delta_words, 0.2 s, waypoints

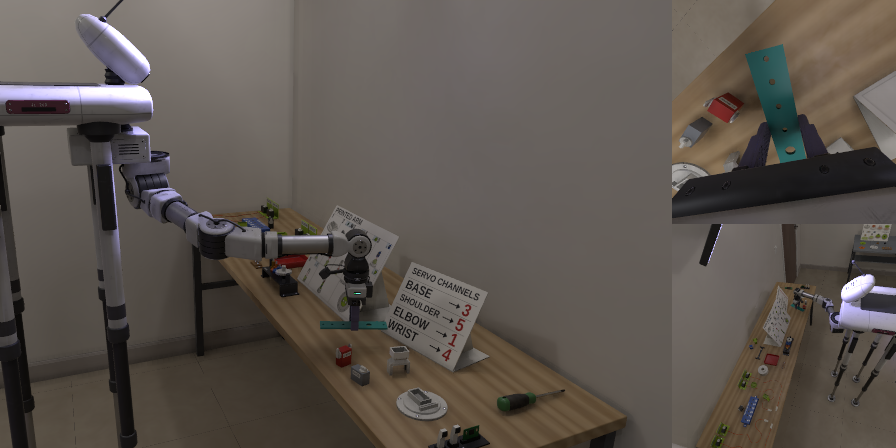R 68 664 1415, 0 100 -1, -5 1 100, 39. Base. Camera 741, 1 27 96, 100 -3 0

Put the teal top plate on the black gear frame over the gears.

R left 2 up 28 away 4 cw 1 close 10
